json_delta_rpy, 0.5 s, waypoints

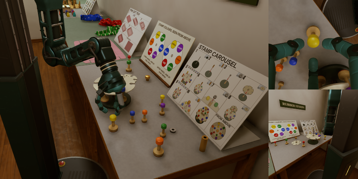R 307 -182 962, 0 0 -100, -64 77 0, 37, tips 0 -27 152, 23 13 153, -24 14 152. Base. Camera 365 -895 1451, 3 87 -49, 100 -2 2

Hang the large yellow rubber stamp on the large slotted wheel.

{"arm": {"position": {"x": -0.1, "y": 0.4, "z": -26.0}, "thumb": {"thumb_x": 0.0, "thumb_y": -0.2, "thumb_z": 0.1}, "index": {"index_x": 0.6, "index_y": -0.4, "index_z": 0.1}, "middle": {"middle_x": 0.1, "middle_y": 0.2, "middle_z": 0.3}}, "base": {"forward": -0.3, "left": 0.0, "turn_left": 0.0}}
